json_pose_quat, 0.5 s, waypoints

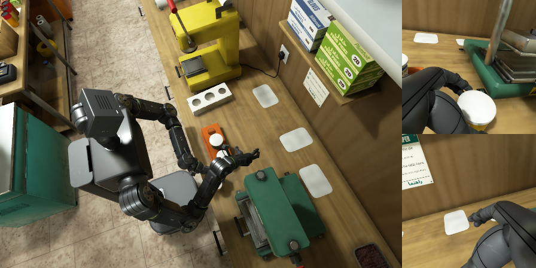R 558 -101 222, 40 65 -65, 85 -53 0, 81, tips 13 -10 103, 20 88 105, 5 89 106, -8 34 55, -18 33 50. L 368 -166 70, 5 -77 -64, -100 -7 0, 61, tips 13 -3 105, 20 -78 106, 5 -76 105, -8 -34 55, -18 -33 49. Base. Camera 340 -456 1257, 3 45 -89, 94 -32 -12
{"right": {"position": [0.558, -0.101, 0.222], "rotation": [0.205, -0.793, -0.441, -0.368], "gripper": 0.081, "thumb": [0.013, -0.010, 0.103], "index": [0.020, 0.088, 0.105], "middle": [0.005, 0.089, 0.106], "ring": [-0.008, 0.034, 0.055], "little": [-0.018, 0.033, 0.050]}, "left": {"position": [0.368, -0.166, 0.070], "rotation": [0.290, 0.663, -0.616, 0.311], "gripper": 0.061, "thumb": [0.013, -0.003, 0.105], "index": [0.020, -0.078, 0.106], "middle": [0.005, -0.076, 0.105], "ring": [-0.008, -0.034, 0.055], "little": [-0.018, -0.033, 0.049]}, "base": [0.000, 0.000, 0.000]}

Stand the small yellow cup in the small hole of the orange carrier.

{"right": {"thumb": [0.013, -0.010, 0.104], "index": [0.020, 0.089, 0.105], "middle": [0.005, 0.089, 0.105], "little": [-0.017, 0.033, 0.050]}, "left": {"position": [0.368, -0.168, 0.069], "gripper": 0.043, "thumb": [0.013, -0.013, 0.105], "index": [0.020, -0.066, 0.106], "middle": [0.005, -0.064, 0.105], "ring": [-0.008, -0.035, 0.055], "little": [-0.018, -0.033, 0.050]}}
